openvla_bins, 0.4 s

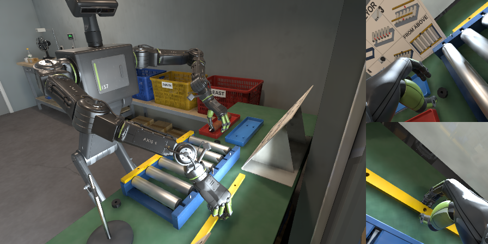R 111 284 666, 7 90 44, 81 21 -55, 17, tips 15 29 124, 23 60 125, 6 60 125, -10 40 61, -21 40 55. L 164 28 1003, 7 90 43, -80 -21 56, 43, tips 15 -18 124, 24 -76 125, 7 -77 126, -10 -40 66, -21 -39 60. Base. Camera 562, -6 -90 -43

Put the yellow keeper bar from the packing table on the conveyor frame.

127 114 121 128 128 128 6 128 128 128 128 128 128 128 128 128 128 129 126 128 128 127 128 128 128 128 128 128 115 128 128 128 128 128 128 128 128 128 128 128 128 128 128 128 128 128 128
